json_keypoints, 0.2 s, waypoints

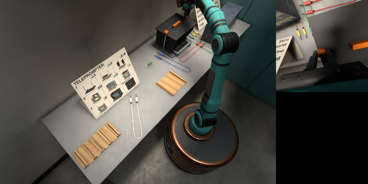R 565 -563 208, 0 0 -100, 22 98 0, 29. Base. Camera 216 742 1058, 29 -46 -84, -85 -53 0
{"arm": {"points": [564.8, -563.0, 328.3, 559.4, -587.0, 208.3, 570.2, -539.3, 208.3]}, "base": [0.0, 0.0, 0.000]}

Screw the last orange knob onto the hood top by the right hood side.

{"arm": {"points": [564.3, -562.5, 327.8, 549.8, -575.1, 207.8, 579.3, -549.7, 207.8]}, "base": [0.1, 0.1, 0.000]}
